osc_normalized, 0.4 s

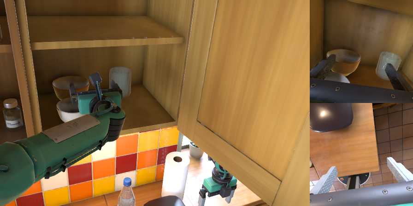R 599 -250 265, 0 0 -100, 0 -100 0, 110. L 815 135 683, 100 -4 1, -4 -100 1, 110. Camera 60 288 1041, 80 -38 -47, -40 -92 8

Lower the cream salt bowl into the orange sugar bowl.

[0.002, 0.003, 0.000, 0.000, 0.000, 0.000, -1.00, -0.226, 0.261, -0.058, 0.004, -0.003, -0.044, -1.00]
